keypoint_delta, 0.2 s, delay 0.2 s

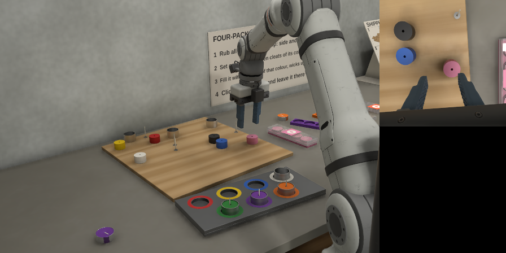R 149 441 1214, -5 100 8, 84 0 53, 48. Base. Camera 529, -2 35 94, 100 6 0

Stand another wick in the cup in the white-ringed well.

R479507589499499502499499502 B500500500
